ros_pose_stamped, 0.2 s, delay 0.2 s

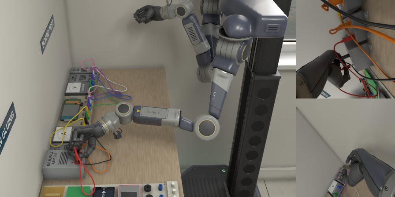R 434 -195 332, 89 19 -42, 21 -98 0, 10, tips 18 29 107, 18 65 108, 7 43 74, -10 40 66, -21 39 59. L 642 450 87, 29 90 -34, -95 31 -1, 0, tips 18 -36 106, 19 -56 108, 7 -45 63, -10 -43 56, -22 -42 51. Base. Camera 432 1468 999, -3 -83 -55, -100 3 1
right_pose: {position: {x: 0.4344, y: -0.1946, z: 0.3316}, orientation: {x: -0.839, y: -0.089, z: -0.535, w: 0.057}}
right_gripper: {position: 0.0103}
right_thumb: {thumb_x: 0.0177, thumb_y: 0.0290, thumb_z: 0.1066}
right_index: {index_x: 0.0178, index_y: 0.0653, index_z: 0.1077}
right_middle: {middle_x: 0.0066, middle_y: 0.0432, middle_z: 0.0743}
right_ring: {ring_x: -0.0097, ring_y: 0.0400, ring_z: 0.0662}
right_little: {little_x: -0.0214, little_y: 0.0394, little_z: 0.0593}
left_pose: {position: {x: 0.6421, y: 0.4496, z: 0.0868}, orientation: {x: -0.482, y: 0.660, z: 0.337, w: 0.468}}
left_gripper: {position: 0.0002}
left_thumb: {thumb_x: 0.0182, thumb_y: -0.0356, thumb_z: 0.1062}
left_index: {index_x: 0.0185, index_y: -0.0564, index_z: 0.1076}
left_middle: {middle_x: 0.0066, middle_y: -0.0453, middle_z: 0.0628}
left_ring: {ring_x: -0.0100, ring_y: -0.0427, ring_z: 0.0557}
left_little: {little_x: -0.0220, little_y: -0.0418, little_z: 0.0505}
base: {forward: 0.0000, left: 0.0000, turn_left: 0.000}

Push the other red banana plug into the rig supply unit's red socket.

right_pose: {position: {x: 0.4344, y: -0.1946, z: 0.3317}, orientation: {x: -0.838, y: -0.089, z: -0.535, w: 0.057}}
right_thumb: {thumb_x: 0.0177, thumb_y: 0.0287, thumb_z: 0.1066}
right_index: {index_x: 0.0178, index_y: 0.0652, index_z: 0.1077}
right_middle: {middle_x: 0.0066, middle_y: 0.0433, middle_z: 0.0744}
right_little: {little_x: -0.0212, little_y: 0.0393, little_z: 0.0586}
left_pose: {position: {x: 0.6410, y: 0.4496, z: 0.0847}, orientation: {x: -0.482, y: 0.659, z: 0.338, w: 0.468}}
left_gripper: {position: 0.0000}
left_thumb: {thumb_x: 0.0192, thumb_y: -0.0446, thumb_z: 0.1012}
left_index: {index_x: 0.0205, index_y: -0.0474, index_z: 0.1027}
left_middle: {middle_x: 0.0066, middle_y: -0.0445, middle_z: 0.0627}
left_ring: {ring_x: -0.0103, ring_y: -0.0421, ring_z: 0.0559}
left_little: {little_x: -0.0213, little_y: -0.0410, little_z: 0.0512}
base: {forward: -0.0001, left: 0.0000, turn_left: 0.000}
